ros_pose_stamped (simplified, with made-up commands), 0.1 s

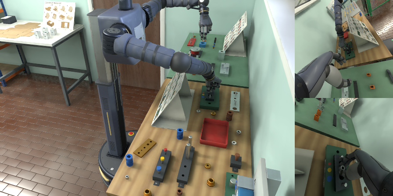R 525 97 859, -1 0 -100, 44 90 -1, 11, tips 14 35 125, 24 60 125, 6 61 125, -10 42 58, -21 41 53. L 418 400 1093, 0 0 -100, -33 94 0, 57, tips 15 -11 124, 24 -82 125, 6 -83 126, -10 -40 66, -21 -40 59. Base. Camera 563 -1204 1672, -27 78 -56, 95 30 -4
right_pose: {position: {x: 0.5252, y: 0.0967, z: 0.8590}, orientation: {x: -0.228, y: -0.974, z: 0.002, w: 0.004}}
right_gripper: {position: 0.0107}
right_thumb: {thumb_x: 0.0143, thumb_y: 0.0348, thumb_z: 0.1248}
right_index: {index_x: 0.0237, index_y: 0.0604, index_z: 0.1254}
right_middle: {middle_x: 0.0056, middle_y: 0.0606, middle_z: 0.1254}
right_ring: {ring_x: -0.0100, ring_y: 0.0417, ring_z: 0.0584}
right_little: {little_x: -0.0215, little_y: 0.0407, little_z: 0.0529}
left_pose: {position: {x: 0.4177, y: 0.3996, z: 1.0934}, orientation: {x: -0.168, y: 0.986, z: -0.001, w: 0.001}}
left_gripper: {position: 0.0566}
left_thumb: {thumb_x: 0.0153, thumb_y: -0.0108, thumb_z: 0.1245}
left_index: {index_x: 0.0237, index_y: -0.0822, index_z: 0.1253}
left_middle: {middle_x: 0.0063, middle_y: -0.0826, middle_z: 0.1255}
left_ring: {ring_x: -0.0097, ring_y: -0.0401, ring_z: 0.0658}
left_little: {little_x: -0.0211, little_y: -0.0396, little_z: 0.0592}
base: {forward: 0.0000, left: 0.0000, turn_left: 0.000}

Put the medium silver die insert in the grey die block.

right_pose: {position: {x: 0.5253, y: 0.0964, z: 0.8612}, orientation: {x: -0.229, y: -0.974, z: 0.002, w: 0.004}}
right_gripper: {position: 0.0000}
right_thumb: {thumb_x: 0.0149, thumb_y: 0.0413, thumb_z: 0.1232}
right_index: {index_x: 0.0234, index_y: 0.0574, index_z: 0.1243}
right_middle: {middle_x: 0.0055, middle_y: 0.0573, middle_z: 0.1242}
right_ring: {ring_x: -0.0105, ring_y: 0.0413, ring_z: 0.0590}
right_little: {little_x: -0.0206, little_y: 0.0399, little_z: 0.0533}
left_pose: {position: {x: 0.4178, y: 0.3996, z: 1.0934}, orientation: {x: -0.168, y: 0.986, z: -0.001, w: 0.001}}
left_gripper: {position: 0.0564}
left_thumb: {thumb_x: 0.0153, thumb_y: -0.0111, thumb_z: 0.1245}
left_index: {index_x: 0.0237, index_y: -0.0824, index_z: 0.1253}
left_middle: {middle_x: 0.0062, middle_y: -0.0829, middle_z: 0.1255}
left_ring: {ring_x: -0.0098, ring_y: -0.0402, ring_z: 0.0654}
left_little: {little_x: -0.0209, little_y: -0.0396, little_z: 0.0593}
